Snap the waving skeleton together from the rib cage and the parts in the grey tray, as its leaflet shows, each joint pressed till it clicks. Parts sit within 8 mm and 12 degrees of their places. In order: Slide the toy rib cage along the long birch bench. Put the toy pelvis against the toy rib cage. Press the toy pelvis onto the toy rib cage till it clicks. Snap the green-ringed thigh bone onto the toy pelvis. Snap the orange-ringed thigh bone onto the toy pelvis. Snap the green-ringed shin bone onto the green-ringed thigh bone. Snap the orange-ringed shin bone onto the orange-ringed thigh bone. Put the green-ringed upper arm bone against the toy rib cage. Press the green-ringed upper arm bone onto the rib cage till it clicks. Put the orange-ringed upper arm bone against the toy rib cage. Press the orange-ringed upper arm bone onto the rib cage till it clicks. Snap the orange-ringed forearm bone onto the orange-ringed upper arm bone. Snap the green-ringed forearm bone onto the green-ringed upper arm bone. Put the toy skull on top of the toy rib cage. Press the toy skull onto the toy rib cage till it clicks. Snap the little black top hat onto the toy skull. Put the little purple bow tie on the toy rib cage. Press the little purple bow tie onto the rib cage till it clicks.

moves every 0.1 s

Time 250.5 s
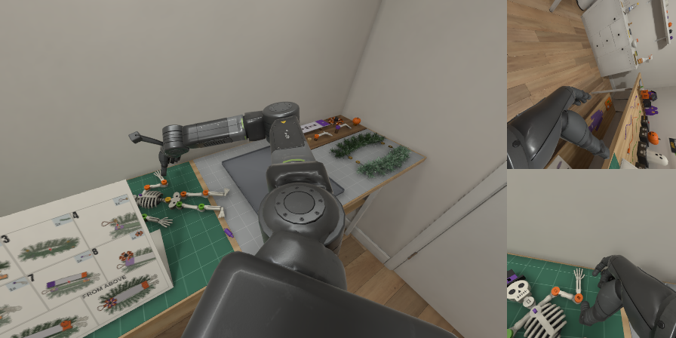C542 R420618382464592488468500595034t516513612i516581614m506543574r490540566l478539559e521560364 L356613120406506534525443579096t515512623i521394624m504394625r487393622l472396602e482619126 E431541

R557500520501487497500t500505492i500495491
R558500519501487497500t500503497i501497496
R558499517501487498500t500503499i501497498
R558499516501487498500t500501500i500499499
R559499515501487497500e546491482
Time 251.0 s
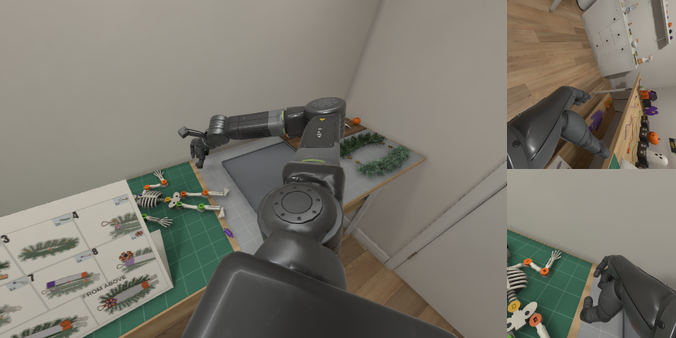C542 R448618390470594483449499586026t516518606i516576607m506543574r490540566l478539559e546554359 L356613120406506534525443579096t515512623i521394624m504394625r487393622l472396602e482619126 E431541

R558500514501487497500
R558499513501487498500
R559500512502486497500
R559499510502486497500i500499500e532496478
R559499509502486497500e531503477
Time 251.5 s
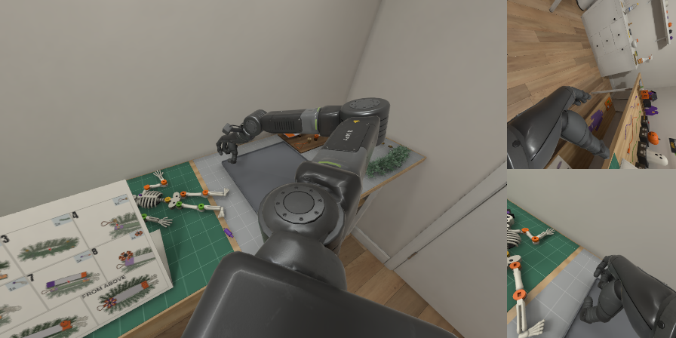C542 R476618397478596480432500573027t516518607i516576608m506543574r490540566l478539559e565550349 L356613120406506534525443579096t515512623i521394624m504394625r487393622l472396602e482619126 E431541

R558499507502485498500
R558500506502485498500
R559500505502485498500
R560499504502485498500
R559499502503484498500
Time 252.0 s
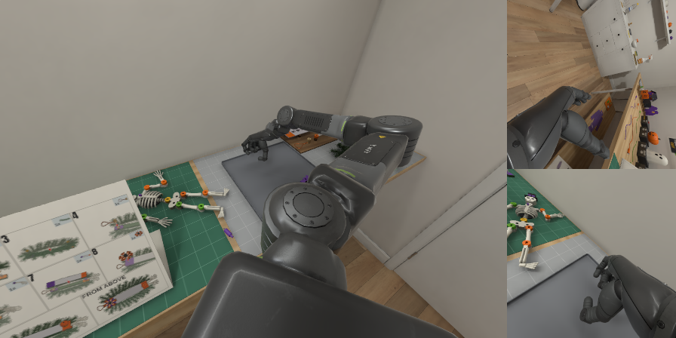C542 R505618400486597479417499555027t516518607i516576608m506543574r490540566l478539559e577555339 L356613120406506534525443579096t515512623i521394624m504394625r487393622l472396602e481619126 E431541

R559499500503484498500
R559500499503484497500
R560500498503483497500
R560499497503482498500
R560499494503481499500
